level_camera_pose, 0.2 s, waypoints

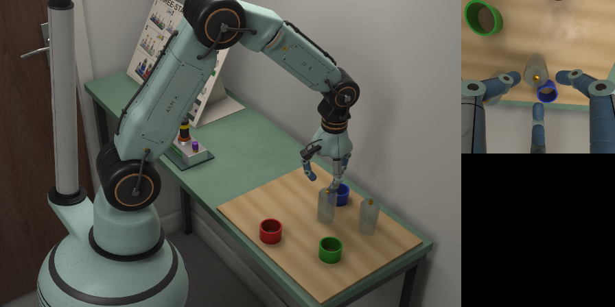R 224 1006 1273, -1 100 0, -19 0 98, 54, tips 0 -35 146, 31 17 146, -30 18 146. Base. Camera 1991, -1 59 81, 100 1 0
R556752568499600500481500598054t500500500i500500500m500500500 B500500500

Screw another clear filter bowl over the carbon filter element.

R557754568499600500480500598054m500501500
